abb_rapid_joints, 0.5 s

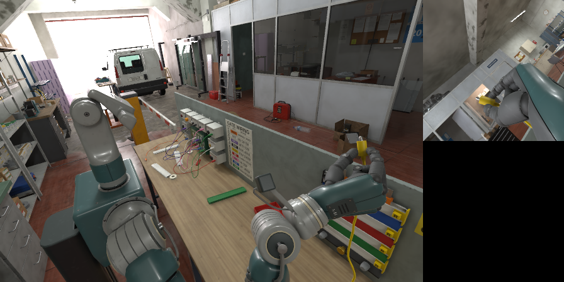R joints 15 47 31 135 19 -51 109, 475 -374 1546, 90 37 24, 28 -90 34, 3, tips 15 35 124, 16 59 126, 7 45 65, -10 43 58, -22 41 52. Torso joints 885. Base. Camera 89 -537 1763, 40 81 -44, 87 -49 -11
MoveAbsJ [15.2,46.6,30.9,134.7,19.3,-50.5,108.8], vmax, fine, tool0;
g_MoveTo 2.5;
Set_thumb [15.3,34.6,124.1];
Set_index [15.5,59.4,125.8];
Set_middle [6.7,44.8,64.6];
Set_ring [-9.9,42.6,57.7];
Set_little [-21.9,41.3,52.3];
Set_torso [884.7];
Set_base [0.0,0.0,0.0];

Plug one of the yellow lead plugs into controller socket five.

MoveAbsJ [48.7,55.4,5.3,133.3,18.8,-68.4,121.0], vmax, fine, tool0;
g_MoveTo 0.5;
Set_thumb [17.3,45.7,120.2];
Set_index [17.5,47.6,122.1];
Set_middle [6.7,44.8,63.6];
Set_ring [-9.9,42.6,56.8];
Set_little [-21.0,41.3,51.8];
Set_torso [886.0];
